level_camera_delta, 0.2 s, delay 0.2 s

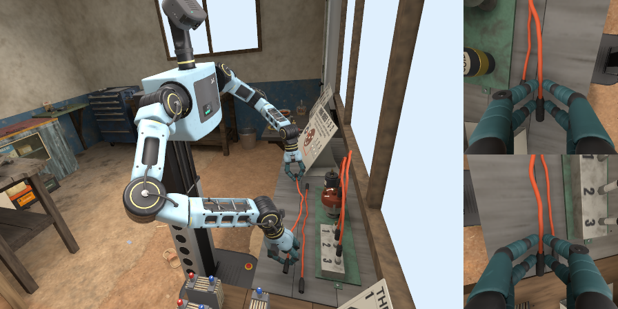R 104 637 529, 29 95 14, 90 -22 -39, 4, tips 18 -10 132, 19 10 132, -19 12 131, -19 -14 131. L 238 636 973, 10 97 -24, -98 14 16, 4, tips 18 9 132, 19 -10 132, -19 -14 131, -19 12 130. Base. Camera 708, -5 44 89, 99 11 0

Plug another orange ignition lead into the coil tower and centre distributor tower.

R507441531536520454496t500517492i500476488m500480491r500520492 L498442499450477487496t500483492i500523488m500519491r500481491
